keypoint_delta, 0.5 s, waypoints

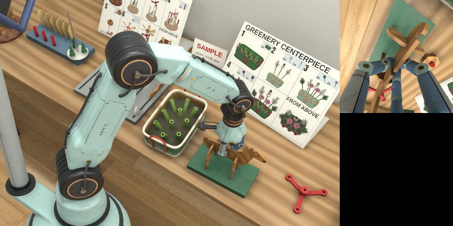R 186 1045 694, 0 100 -4, 54 4 84, 1, tips 0 -12 146, 5 4 146, -5 4 145. Base. Camera 1161, 0 78 63, 100 0 0

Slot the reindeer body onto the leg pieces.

R500507500489499483511501517t500522487i475484478m525485479
